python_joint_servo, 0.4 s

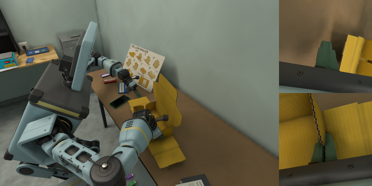R joints 142 49 -104 116 72 -68 63, 584 -202 73, 50 8 -86, 16 -99 0, 2. L joints 130 71 -103 122 84 -32 70, 538 214 37, 48 -59 -65, 10 -70 71, 0. Torso joints 248. Base. Camera 386 -755 783, 12 80 -59, 98 -17 -3
right.servo_j([2.477, 0.856, -1.808, 2.021, 1.248, -1.187, 1.093])
right.gripper.move(0.002)
left.servo_j([2.262, 1.235, -1.800, 2.135, 1.466, -0.550, 1.229])
left.gripper.move(0.000)
torso.move(0.248)
base.move(0.000, 0.000, 0.000)

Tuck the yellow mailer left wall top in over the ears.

right.servo_j([2.475, 0.849, -1.805, 2.023, 1.246, -1.188, 1.102])
right.gripper.move(0.000)
left.servo_j([2.261, 1.224, -1.796, 2.142, 1.442, -0.554, 1.260])
